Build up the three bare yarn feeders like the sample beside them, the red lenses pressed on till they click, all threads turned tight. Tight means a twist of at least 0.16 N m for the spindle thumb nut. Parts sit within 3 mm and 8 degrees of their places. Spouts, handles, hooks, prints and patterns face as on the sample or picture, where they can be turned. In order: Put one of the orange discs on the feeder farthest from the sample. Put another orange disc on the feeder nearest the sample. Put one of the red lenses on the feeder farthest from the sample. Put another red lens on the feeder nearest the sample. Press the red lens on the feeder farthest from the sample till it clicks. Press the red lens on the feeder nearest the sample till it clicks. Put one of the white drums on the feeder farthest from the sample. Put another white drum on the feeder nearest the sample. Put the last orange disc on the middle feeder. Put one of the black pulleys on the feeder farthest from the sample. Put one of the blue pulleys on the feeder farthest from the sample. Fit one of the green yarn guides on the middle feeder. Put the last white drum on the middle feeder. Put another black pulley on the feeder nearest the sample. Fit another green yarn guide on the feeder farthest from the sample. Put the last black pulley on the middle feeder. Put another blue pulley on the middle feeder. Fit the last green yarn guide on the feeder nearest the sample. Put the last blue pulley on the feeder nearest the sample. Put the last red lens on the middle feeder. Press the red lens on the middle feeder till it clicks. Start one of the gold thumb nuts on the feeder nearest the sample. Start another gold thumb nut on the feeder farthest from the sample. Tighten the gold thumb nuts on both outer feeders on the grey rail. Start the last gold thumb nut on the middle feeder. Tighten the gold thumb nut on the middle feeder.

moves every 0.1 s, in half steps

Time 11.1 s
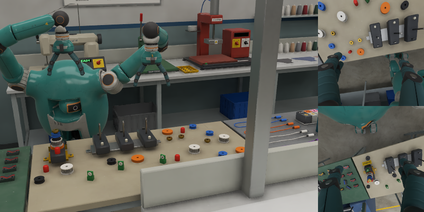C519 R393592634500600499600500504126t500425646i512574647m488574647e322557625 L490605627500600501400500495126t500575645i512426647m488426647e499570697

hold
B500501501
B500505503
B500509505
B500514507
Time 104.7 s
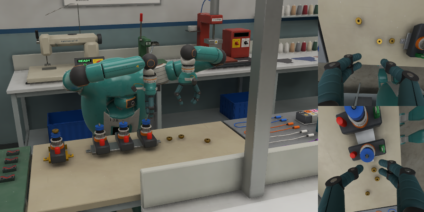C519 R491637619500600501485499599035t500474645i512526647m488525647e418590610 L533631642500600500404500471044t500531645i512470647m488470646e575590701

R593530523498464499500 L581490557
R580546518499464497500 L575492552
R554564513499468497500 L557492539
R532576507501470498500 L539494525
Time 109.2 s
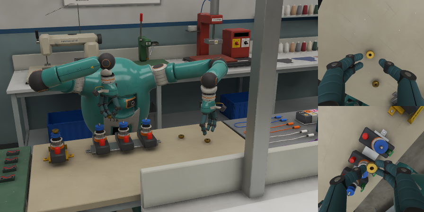C519 R442632602501600500421500561018t500482645i512518646m488517646e370594605 L552658617500600500442500419036t500527646i512474647m488474647e575599689

R440506482500492500500e444504515
R467516491500494500500
R487510494500496500500
R496506498
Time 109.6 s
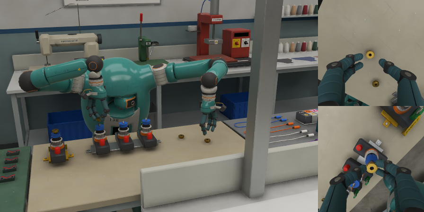C519 R433634600501600500418501557018t500482645i512518646m488517646e361595607 L552658617500600500442500419036t500527646i512474647m488474647e575599689

hold
hold
L500520500
L500540500
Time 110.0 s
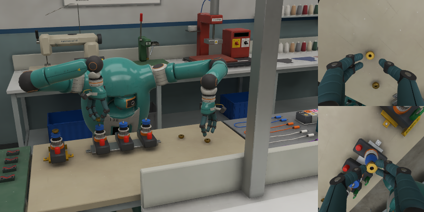C519 R433634600501600500418500557018t500482645i512518646m488517646e361595607 L552661617500600500442500419036t500527646i512474647m488474647e575600688

L499546502
L499540502
L502528501
L500516500t500496500i500505500m500504500
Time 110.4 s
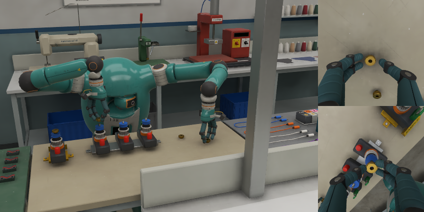C519 R433634600501600500418500557018t500482645i512518646m488517646e361595607 L552668617500600500442500419036t500527646i512474647m488474647e575603688

L500508500t500488500i500512500m500512500
L500504500t500496499i500504499m500503499
Lt500498500i500503500m500502500
Lt500499500i500502500m500501500
Lt500491498i500507499m500507499
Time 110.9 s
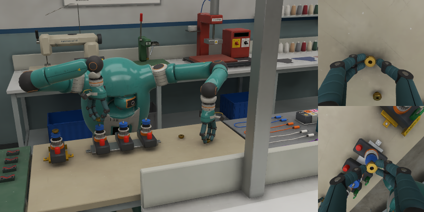C519 R433634600501600500418500557018t500482645i512518646m488517646e361595607 L552669617500600500442500419024t500521645i512480647m488479647e575603688

Lt500485495i500511496m500512497
Lt500483493i500513495m500513495
L498496499500498500500t500485494i500513495m500512496
L491480500500492500500t500485494m500512496
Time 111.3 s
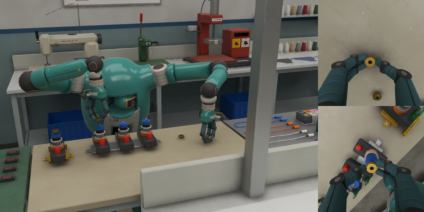C519 R433634600501600500418500557018t500482645i512518646m488517646e361595607 L552669617500600500442500418018t500518645i512483646m488482646e575603688

L480462499500486500500
L461458499500476500500
L444462497500468500500
L437466496500466500500
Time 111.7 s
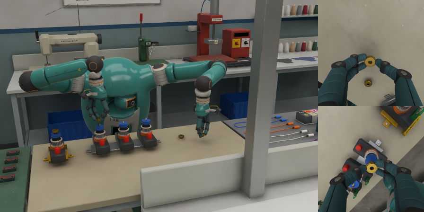C519 R433634600501600500418500557018t500482645i512518646m488517646e361595607 L546662617500600500454500411018t500518645i512483646m488482646e574600686

L435468497500464500500
L432470498500464500500e483480472
L435470497499464502500
L435470497501464503500
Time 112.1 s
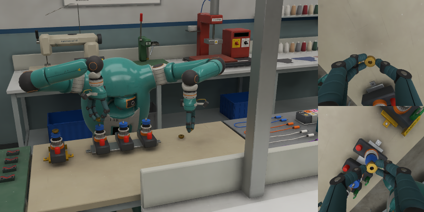C519 R433635600501600501418500557018t500482645i512518646m488517646e361596607 L530654617500600500483500401018t500518645i512483646m488482646e570597680

L435468497502464501500
L435470497500464500500
L432470498499464502500
L435470497499464502500
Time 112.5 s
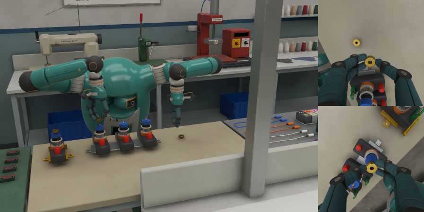C519 R433634600501600500418500557018t500482645i512518646m488517646e361596607 L515647617500600500510500401018t500518645i512483646m488482646e565594672

L435468497500464500500
L435470497500464500500
Rt500514494i500490497 L435470497500464500500e462472468
L432470498501464503500e459470469
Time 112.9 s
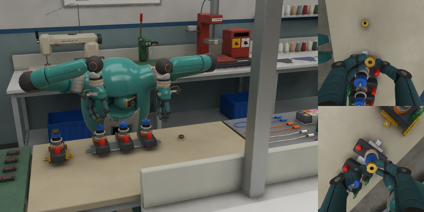C519 R433635600501600500418500557018t500482645i512518646m488517646e361596607 L503642616500600500534500406018t500518645i512483646m488482646e557589665

L433468497501464503500
L436470498500464500500
L441476498500466500500
L454490498499474502500
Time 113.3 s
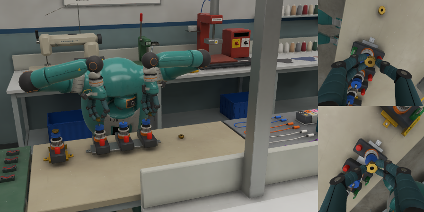C519 R433634600501600500418500557018t500482644i512518646m488517646e361596607 L487634616500600500560500420018t500518645i512483646m488482646e548583659

L471502500499482502500
L487506500
L498502499500498500500
L500500500
hold
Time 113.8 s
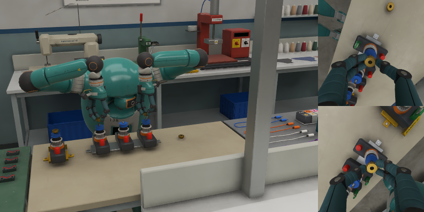C519 R433634600501600500418500557018t500482644i512518646m488517646e361596607 L483635616500600500567500426018t500518645i512483646m488482646e545583657

L500500500
hold
R500502500 L500502500
R499504497 L500506500
R499506497 L497508501
R500508500 L497508501
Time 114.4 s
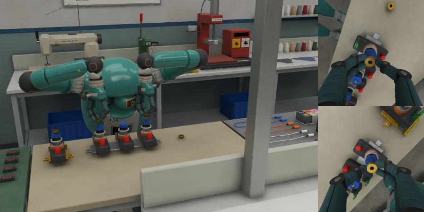C519 R433635599501600501418500557018t500482644i512518646m488517646e361596607 L483636616500600500567500425018t500518645i512483646m488482646e545583657

R500508500 L500508500
R500510500 L502510501
R500510500 L500510500
R500510500 L500510500
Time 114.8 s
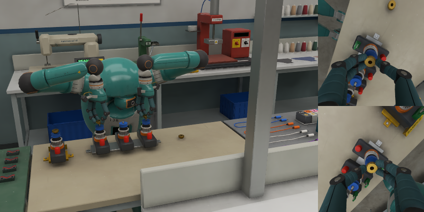C519 R433637599501600500418500557018t500482644i512518646m488517646e360597607 L483638616500600500567500425018t500518645i512483646m488482646e546584656

R500508500 L500508500
R500506500 L500506500
R500504500
L500502500
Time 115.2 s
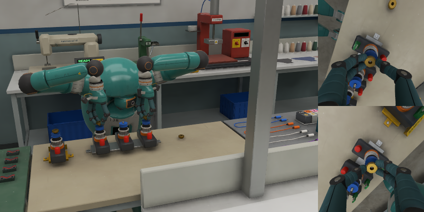C519 R433639599501600500418500557018t500482644i512518646m488517646e360598607 L483639616500600500567500425018t500518645i512483646m488482646e546584656

R498502499500524500500 L500502500500524500500
R498502499499568502500 L498502499500568500500
R498500499499598502500e497484505 L498502499501598498500
R498500499500606500500 L498502499501608498500
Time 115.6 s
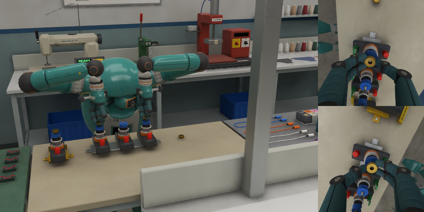C519 R433639599500600500450500586018t500482644i512518646m488517646e360596607 L483639616500600500529500404018t500518645i512483646m488483646e546587655

R498500499500606500500 L498502499498608499500e500510496
R498500499500608500500 L498502499498608499500
R498500499500608500500 L497500501500610500500
R498500499500606500500e497486505 L497502501501610498500
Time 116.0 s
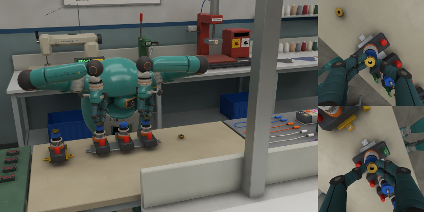C519 R433639599501600499517500598018t500482644i512518646m488517646e359594608 L482639616500600500459500409018t500518645i512483646m488483646e546590654

R497500501500606500500 L497502501500610500500
R499500502500608500500 L496500503500610500500
R500500500500608500500e499482506 L496500503500608500500
R499500502500606500500 L498500504500608500500
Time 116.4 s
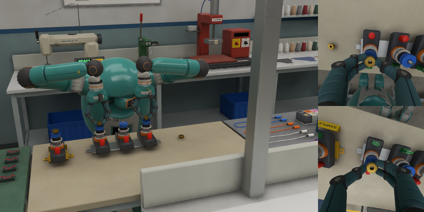C519 R433639599500600499583500555018t500482644i512518646m488517646e359590610 L482639616500600500405500468018t500518645i512483646m488483646e546594652

R499500502500606500500 L498500504500608500500
R500500500502608501500 L498500504500610500500e500514496
R502500501502608501500e504492502 L498500504498608499500e503494504
R502500501500608500500e502484505 L500500504500608500500e503488508
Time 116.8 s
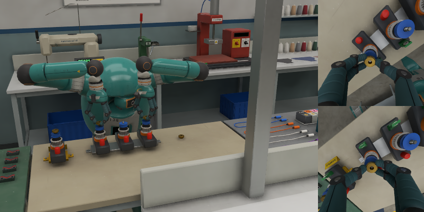C519 R432639600500600500595500468018t500482644i512518646m488517646e359588610 L482639616500600500417500556018t500518645i512483646m488482646e546596652

R502498501500606500500 L501500503500610500500
R502500501499606502500 L501500503500608500500
R502500501499606502500e504496500 L501500503500608500500e503494504
R503498499500606500500e502486505 L501500503500610500500
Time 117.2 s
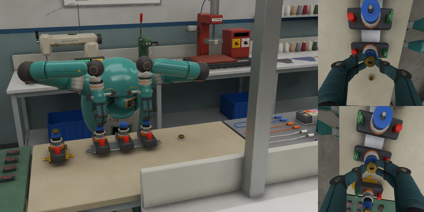C519 R433639600499600500543500410018t500482644i512517646m488517646e359586611 L482639617500600500485500599018t500517645i512482646m488482646e546596652

R503498499500608500500 L502498501500610500500i500513496m500513495
R503498499500610500500 L502500501501610498500e499508497
R503498499500608500500 L502500501501596498500t500493497i500507498m500507498
R501498498500606500500e501484507 L502500501500574500500t500499500i500500499m500500501
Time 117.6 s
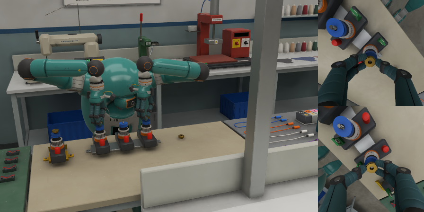C519 R433639600499600500463500407018t500482644i512517646m488517646e360583612 L483639617500600500560500580018t500517645i512482647m488482646e547598652

R501498498500606500500 L502500501500546500500t500501500i500498500m500498500
R501498498500608500500 L502500501500522500500t500503500i500497500m500497500
R501498498500596500500t500507497i500495498m500494498e501484507 Lt500504500i500497500m500497500
R501498498500574500500t500499500i500499500m500499500 L500500500t500506500i500496500m500496500
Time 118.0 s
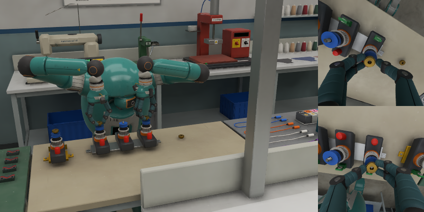C519 R433639600500600501409500459019t500482644i512517646m488517646e360579614 L483639617500600500576500565025t500520645i512479647m488479647e547599651

R501498498500546500500t500499500i500502500m500502500
R501498498500520500500t500497500i500503500m500503500
Rt500497500i500504500m500503500
Rt500497500m500503500
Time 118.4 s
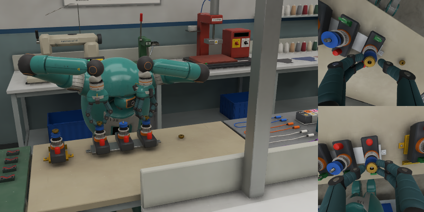C519 R433639599500600500402500479025t500479645i512520646m488521646e360579614 L483639617500600500576500566032t500525645i512476647m488476647e547599651

hold
R499502502500474500500t500498500i500503500m500502500 L499500502500474500500
R499502502500430500500m500502500 L497500501500430500500
R499500502500402500500t500498501e500510496 L497500501500400500500
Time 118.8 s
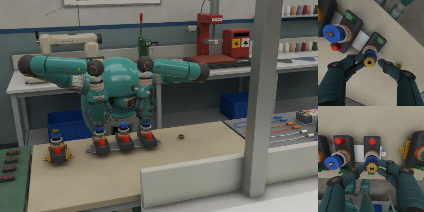C519 R433639600500600500410500456030t500476645i512523646m488523646e360580614 L483639617500600500557500582032t500525645i512476647m488476647e547598652

R499500502500392500500 L497498501500392500500
R499500502500390500500 L498498499500392500500
R499500502500388500500e498512495 L498500499499388502500e501478507
R497500501500390500500 L498500499499388502500
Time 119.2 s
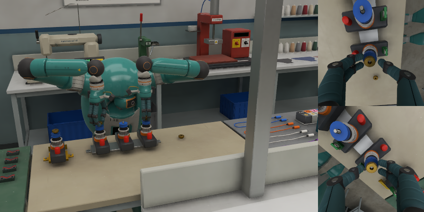C519 R433639600499600500472500404032t500475646i512524646m488524646e360582612 L482639617500600500478500598032t500525645i512476647m488476647e546595652

R497500501500390500500 L498500499499390502500
R498502499500390500500e497512496 L499500497500390500500
R498500499500390500500 L499500497502390501500e497480505
R498498499501390498500 L499498497499390502500
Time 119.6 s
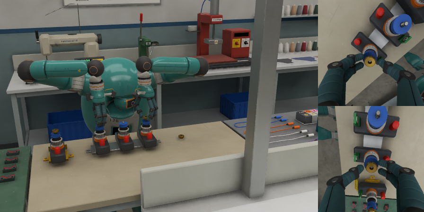C519 R433639600499600500552500415032t500475646i512524646m488524646e359585612 L482639617500600500413500549032t500525645i512476647m488476647e546591653

R498500499501390498500 L499498497499390502500
R499502497500390500500 L499502497500390500500e497478507
R501500498500390500500 L499500497500390500500
R500500500500388500500e500512496 L501498498500388500500
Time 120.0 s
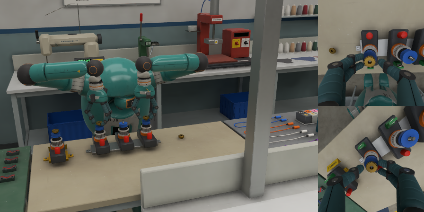C519 R433639600500600500598500481032t500475646i512524646m488524646e359589610 L482639616500600500405500469032t500525645i512476647m488476647e545586655

R498500499498388499500 L502498496499390502500
R501500498498388499500e497512496 L503500499499390502500
R501500498500390500500 L503500499500390500500
R501500498500390500500e504510495 L503500499500388500500
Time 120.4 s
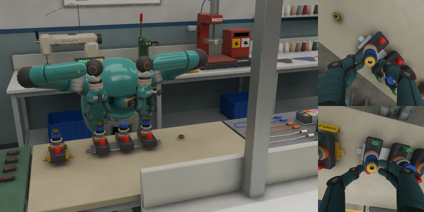C519 R433639599500600499579500561032t500475646i512524646m488524646e359592609 L482639616500600500460500409032t500525645i512476647m488476647e545582656

R501500498500390500500 L503500499499390502500e496478509
R503500499500388500500 L502500501499390502500
R503500499500388500500 L502500501501390503500
R500502500500390500500e502510496 L502500501501390503500e493476510
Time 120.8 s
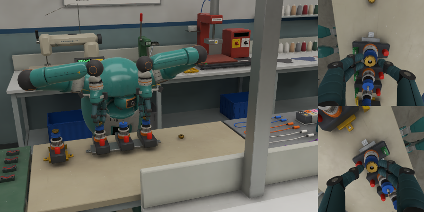C519 R433639599500600500508500600032t500475646i512524646m488524646e360595608 L483639616500600500541500409032t500525645i512476647m488476647e544578658

R502500501500392500500 L502498501500390500500
R502500501500388500500 L501498503500388500500
R502502501500388500500e502510496 L501500503499390502500
R502500501501402498500t500505500i500492500m500492500 L501500503499402502500t500492501i500509500m500506500
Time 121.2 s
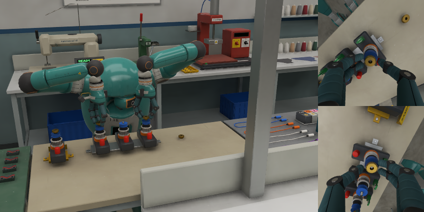C519 R433639599500600500432500573032t500475646i512524646m488524646e360597607 L483639616500600500595500468032t500525645i512476647m488476647e543573661

R500498500501424498500i500490500m500490500 L499500502502424501500t500490501i500510500
R500500500500452500500t500505500i500495500m500495500 L499500502502452501500t500495500i500505500m500506500e493486505
R500500500500480500500t500505500m500501500 L500500500500480500500m500506500
Rt500501500i500499500m500499500 Lt500494498i500504499m500503499
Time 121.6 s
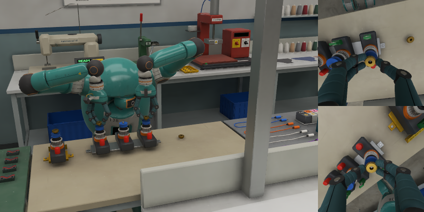C519 R433639600500600501409500542022t500479646i512518647m488519647e361598607 L483639617500600500600500507022t500520646i512481647m488481647e542570662

Rt500506498i500494498m500493498 L501500498500500500500t500488496i500509497m500507497
Rt500511495i500489496m500488496 Lt500485495i500511496m500509496
R500500500500526500500t500516493i500486495m500485495 L501500498500524500500
R499500497500570500500 L499500497500568500500
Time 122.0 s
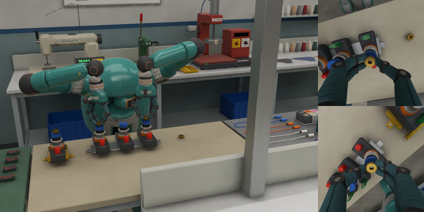C519 R433639599501600501416500555019t500481645i512517646m488517646e361598607 L483639616500600500600500493019t500518646i512482647m488482647e542571662

R499500497499598502500 L499500497500598500500
R499500497499608502500e495482506 L499500497498608499500t500486494i500511496m500510497
R498500499500610500500 L497500496498608499500t500487495i500510497m500508497
R498500499500612500500 L497500496501610498500i500511497m500509497e503516490
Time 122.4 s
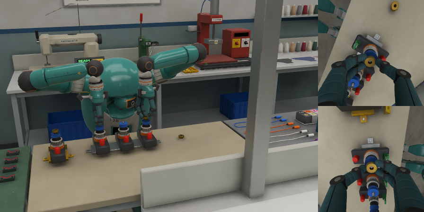C519 R433639599501600500483500598018t500482645i512517646m488517646e360595608 L483639616500600500564500423019t500518646i512482647m488482646e544576660

R498500499500610500500 L496500498501610498500t500485494i500512496m500510496
R498500499499610502500 L496500498500608500500t500484493i500514495m500512496
R498500499499612502500e495484506 L496500498500610500500t500485494i500512495m500510496
R498500499500610500500 L496500500498608499500t500484493i500513495m500511496
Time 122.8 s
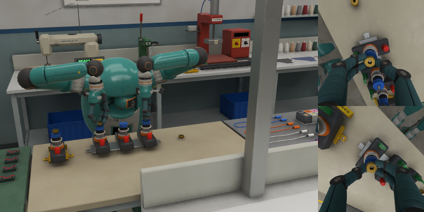C519 R433639599500600499561500579018t500482645i512517646m488517646e359592609 L483639616500600500487500401018t500517646i512483647m488481646e545581657

R497498501500610500500 L496500500498608499500t500483493i500514495m500512496
R497500501500610500500 L495500502501608498500t500485494i500512496m500510497e502518492
R499500502500612500500 L496500503501610498500t500484493i500513495m500512496
R499500502500610500500e502484505 L496500503500608500500t500486495i500512496m500511497
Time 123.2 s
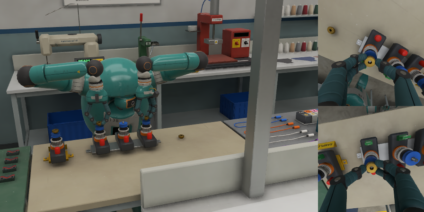C519 R433639600500600499600500508018t500482645i512517646m488517646e359590610 L482639616500600500419500442018t500517645i512483647m488482646e545585655

R500500500502612501500 L498500504500610500500t500484493i500513495m500512496
R500500500502612501500 L498500504500610500500t500483493i500514495e503516495
R500500500499610502500 L498500504501608498500
R501500503499610502500e502484505 L500500504501608498500
